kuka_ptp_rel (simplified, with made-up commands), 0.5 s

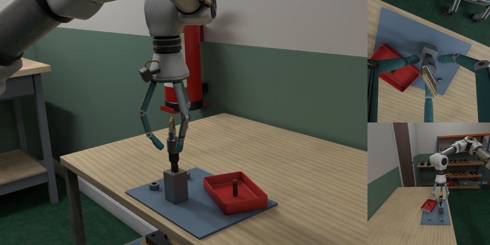R joints -21 125 22 108 -63 73 137, 461 -316 141, 0 0 -100, 31 95 0, 40, tips 0 -26 199, 23 13 200, -23 13 199. Torso joints 283. Base. Camera -216 -1017 476, 68 67 -28, 69 -72 -5

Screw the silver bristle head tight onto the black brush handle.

PTP_REL {A1 -3.09, A2 -3.10, A3 5.74, A4 -0.09, A5 -3.04, A6 3.59, A7 -40.41}
GRIP(40.0)
SET_torso({t1 -0.9})
